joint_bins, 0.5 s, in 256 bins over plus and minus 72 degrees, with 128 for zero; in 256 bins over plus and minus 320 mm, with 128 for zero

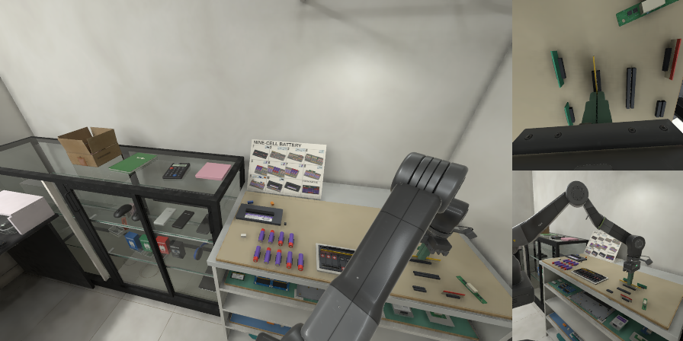R joints 27 60 56 0 64 53, 611 -350 895, 0 0 -100, -98 -18 0, 0. Torso joints 486. Base. Camera -83 32 1552, 80 33 -50, 38 -93 0

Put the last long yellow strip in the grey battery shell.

120 106 162 128 116 136 1 128 128 128 128
